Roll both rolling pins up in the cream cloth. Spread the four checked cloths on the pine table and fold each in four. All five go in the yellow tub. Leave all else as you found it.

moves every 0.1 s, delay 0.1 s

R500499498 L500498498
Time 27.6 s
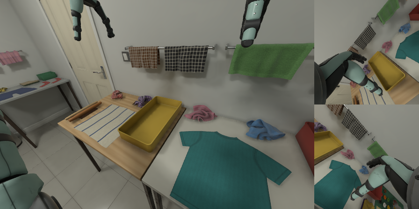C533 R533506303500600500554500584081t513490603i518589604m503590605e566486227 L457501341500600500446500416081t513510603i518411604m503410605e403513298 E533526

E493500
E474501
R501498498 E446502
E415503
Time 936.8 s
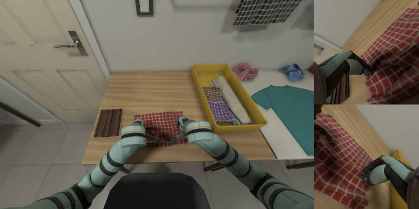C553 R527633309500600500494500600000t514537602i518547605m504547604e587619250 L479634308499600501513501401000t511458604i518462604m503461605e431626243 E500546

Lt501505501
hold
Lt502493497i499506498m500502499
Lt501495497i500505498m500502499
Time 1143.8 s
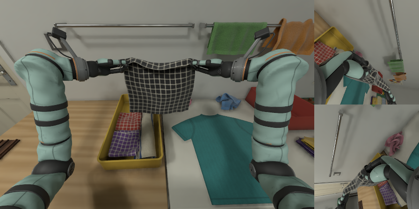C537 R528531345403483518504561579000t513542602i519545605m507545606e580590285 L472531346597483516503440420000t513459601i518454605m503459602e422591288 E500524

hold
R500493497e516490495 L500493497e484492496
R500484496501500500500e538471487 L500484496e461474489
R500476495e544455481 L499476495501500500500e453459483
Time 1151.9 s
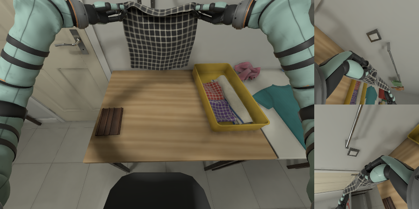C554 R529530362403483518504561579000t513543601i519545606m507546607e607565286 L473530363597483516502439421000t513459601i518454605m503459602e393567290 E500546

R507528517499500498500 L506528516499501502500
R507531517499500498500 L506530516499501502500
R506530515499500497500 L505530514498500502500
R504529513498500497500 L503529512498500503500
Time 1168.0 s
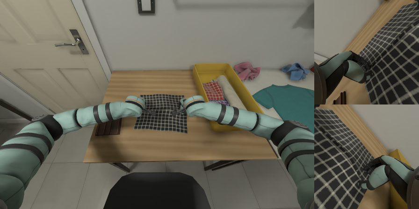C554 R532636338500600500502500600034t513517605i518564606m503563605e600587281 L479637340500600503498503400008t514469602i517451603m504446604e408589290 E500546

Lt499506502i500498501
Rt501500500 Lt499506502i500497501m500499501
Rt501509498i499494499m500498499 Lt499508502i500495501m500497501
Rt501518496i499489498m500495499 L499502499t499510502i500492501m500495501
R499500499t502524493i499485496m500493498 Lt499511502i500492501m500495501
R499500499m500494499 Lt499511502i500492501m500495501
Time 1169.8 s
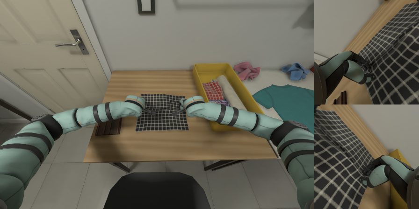C553 R532636338500600501502499600013t513528603i517552605m504554605e600587282 L479636340500600502498502400012t513471603i517448604m504444604e408589290 E500546

Rt500492501i500506501m500503501 L500500500t500494498i500504499m500503499
Rt500492501i500506501m500503501 L500500499t500501501i500500501m500500501
R500502499t500493501i501506501 L500501499t499503502m500500501
R500502499 L500502499t499505502i500499501m500499501
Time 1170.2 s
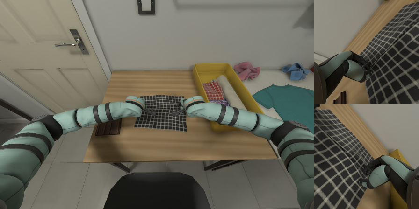C554 R532636338500600501502499600022t513522604i517556605m504557605e600587281 L479637340500600503498503400001t514464601i518451603m503448603e408589290 E500546

Lt499505502i500498501m500499501
Rt500496501 Lt499505502m500499502
Rt500497501 Lt499506502i500497502
Rt500499500i499500500
R500502499t501510498i499493498m500496499 Lt500507502i500496501m500498501
Rt502520494i499486496m500493497 Lt500508502i500495501m500497501
Rt503526490i500483494m500491496 L500502499i500494501m500496501
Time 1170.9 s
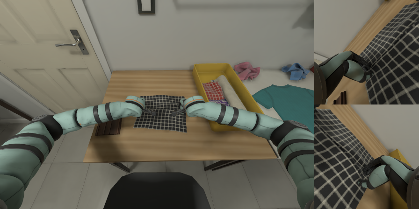C553 R532636338500600501502499600023t513521604i517557605m504557605e600587282 L479636340500600503498503400006t513468603i518451604m503449604e408589290 E500546

R500500500t502519493i500488496m500493498 Lt500509502
R500499500t501509497i500494499 Lt500510502i500495501m500496501
R500500499t500505498i500496499m500498500 Lt500510502m500497501
R500501499t500503500i500497500m500499501 L499501499t500510502i500496501m500497501
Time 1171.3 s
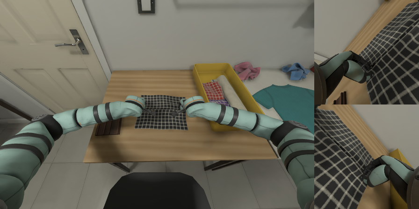C554 R532636337500600501502499600002t514535601i518548603m504550603e600587281 L479636340500600503498503400012t513471603i518447605m503446605e408589290 E500546

Rt500500501i500498500 Lt500510502m500498501
Rt499498502i500500501 L500502499t499509502i500499501
R500502499 Lt500502501i500501500
Rt500497501m500500501 L500503498t500491498i500508498m500503499
Ri500501501 Lt502482494i500513495m500507497
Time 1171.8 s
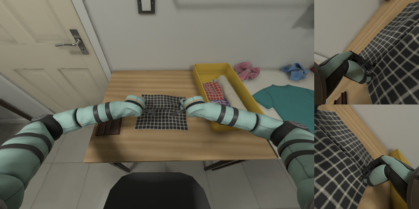C554 R532636338500600501502499600002t513534603i518548604m504550604e600587281 L479636340500600503499503400019t513476604i518443606m503444606e408589290 E500546

Rt500496501 Lt502479492i500514495m500508497
Rt500501500i500499500m500499500 L500501500t503477489i499515494m500509497
Rt500504499i500498499m500498500 Lt503481490i499513495
R500502498 L500501499m500505498
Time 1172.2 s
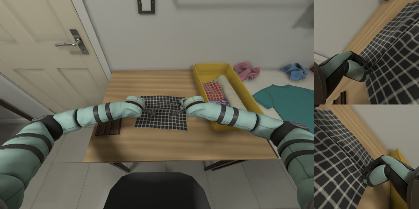C554 R532636338500600501502499600003t513532603i518547604m504549604e600587281 L479637340500600502498503400000t514464601i518453603m503451603e408589290 E500546

Lt502482491m500504499
Rt500502500 L499502500t502485493i500511496
Lt501488495i500510497m501503500
Rt501507497i499494498m500497499 Lt502484493i500512496m501504499
Rt502515494i499489496m500494498
Rt503523488i499483493m500491496 Lt503476488i499516493m500507497
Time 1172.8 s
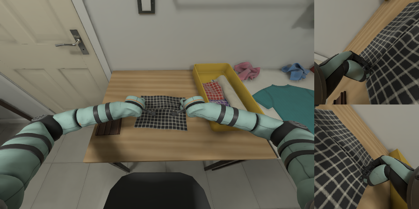C553 R532636338500600501502499600001t513534603i517547604m504549604e600587281 L479637340501600503498503400000t514465602i518453604m504453604e408589290 E500546

Rt504526486i499482492m501490496 Lt503475486i498518492
Rt504527485i500481491 Lt503474485i499519491m500508496
Ri500481490 L499502499
Rt504528484i500480490m500490495
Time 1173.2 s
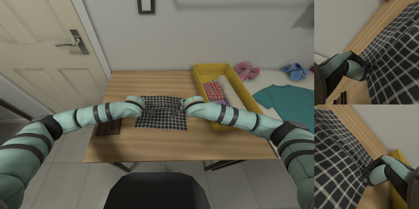C553 R532636338500600501502499600000t513534603i517547604m504547604e600587282 L479636340500600503498503400000t514464602i516453604m504456603e408589290 E500546

Lt503474485i500520490
hold
hold
R500499500 L500499500500500500500
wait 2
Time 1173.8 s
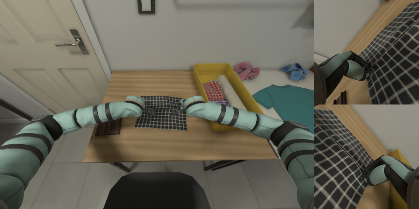C554 R532636337500600501502499600000t513535603i516547605m505546604e600587281 L479636340501600503499503400000t515464602i517453604m504456602e408589290 E500546

Ri500479489m499490495
R500498499 L500498499
hold
Rt504528484 Lm500506497
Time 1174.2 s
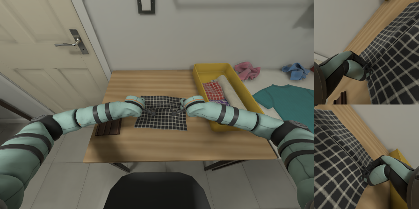C554 R532636337500600501502499600000t513534603i517547605m503546604e600587281 L479636340500600503499503400000t515463602i517452604m504456602e408589289 E500546

hold
Lt503474485
Rt504526486i499481491m502491496 Lt502476487i500519491m501504498
Rt502515494i500489496m502495498 Lt500487495i500511496m501500500
Rt500499500i500501499m501503500 Lt499503501i501500500m501494502
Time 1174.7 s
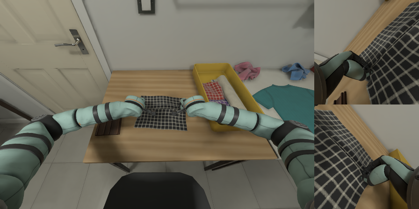C554 R532636337500600501502499600000t513534603i518546605m503546604e600587281 L479636340500600503499503400000t514463602i516452604m503457602e407589289 E500546

Rt499494502i500505501m500505501 Lt498509502i501497501m500492503
Rt499493502m500505501 Lt498510502i501497501m500492503
Rt499493502i500504501 Lm500496501
Rt500496500m500501500 Lt499505501
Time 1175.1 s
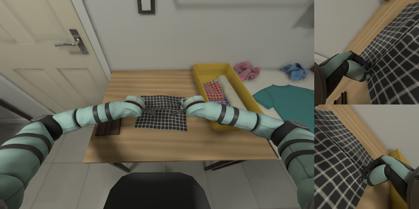C554 R532636337500600501502499600008t513530605i518550606m503551605e600587281 L479636340500600503499503400008t513470604i518450605m504449605e407589289 E500546

Lt499504501
Rt500495500i500503500m500502500 Lt499506500i500497499m500498500
Lt500507500
Rt500497500i500502500 Li500498500
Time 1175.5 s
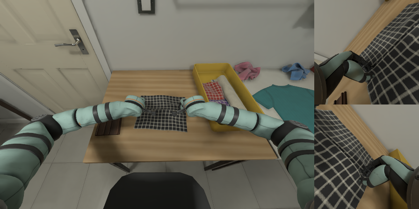C554 R532636337500600501502499600014t512526604i518552605m503552605e600587281 L479636340500600503499503400013t512474604i518448605m504448605e407589289 E500546

Rm500501500 Lt500505500
Rt500496500i500503500m500504500 Lt500507500i500497500m500497500
Rm500503500
Rt501496500
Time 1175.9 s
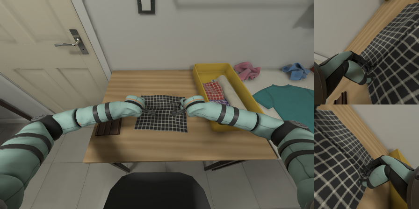C554 R532636337500600501502499600019t512523604i518555605m503555605e600587281 L479636340500600503499503400021t512479604i518445605m504445605e407589289 E500546

Rm500501500 Lt500503501
Rt501495500i500503500m500503500 Lt500505501i500497500m500497500
Lm500497500
hold
Rt500498500 Lt501503500
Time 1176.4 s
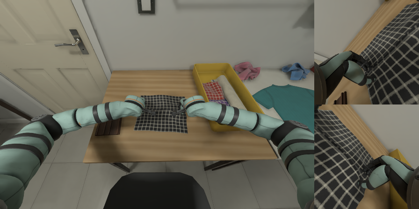C554 R532636337500600501502499600027t513518604i518558605m503558605e600587281 L479636340500600503499503400028t512482604i518442605m504442605e407589289 E500546

Rt500496500i500503500m500503500 Lt501505500i500497500m500497500
Lm500497500
Rt500498500m500503500
Rt500501500
Rt500499500i500503500m500504500 Lt501505500i500497500m500497500
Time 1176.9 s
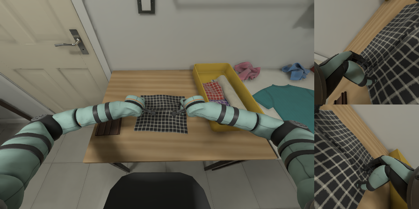C554 R532636337500600501502499600035t513514604i518562605m503561605e600587281 L479636340500600503499503400034t513486604i518439605m504438605e408589289 E500546

Rt500499500m500503500
hold
hold
Rt500497500i500503500m500503500 Lt500505500i500497500m500497500
hold
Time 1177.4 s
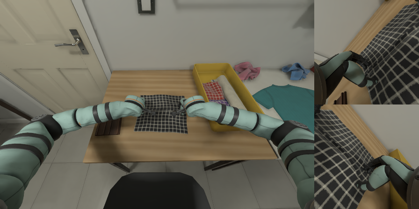C554 R532636337500600501502499600038t513514604i518564606m503564605e600587281 L479636340500600503499503400040t513489604i518436605m504436605e408589289 E500546

hold
Rt500499500
Rt500497500i500503500m500503500 Lt500505500i500497500m500497500
Rm500503500 Lm500497500
Lt499504500
hold
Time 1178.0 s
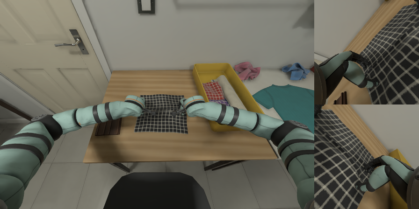C554 R532636337500600501502499600046t513510604i518569606m503569605e600587281 L479636340500600503499503400050t513494604i518431605m503431605e407589289 E500546

Rt500497500i500503500m500504500 Lt499504500i500496500m500497500
Lm500497500
Ri500503500m500503500
Lt500501500
Rt500496500i500504500m500503500 Lt500503500i500497500m500497500
